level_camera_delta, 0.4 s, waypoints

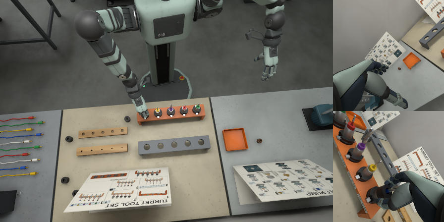R -121 938 340, 0 100 0, 38 1 -92, 37, tips 13 14 104, 20 64 105, 5 65 106, -8 34 55. L 414 733 461, 0 100 0, -23 0 97, 81, tips 13 10 103, 18 -89 104, 3 -89 105, -11 -90 102. Base. Camera 1087, 0 94 34, 100 0 0

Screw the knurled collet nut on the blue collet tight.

R499500498500415500501t500500500i500500500m500500500r500500500 L499500500 B500500500
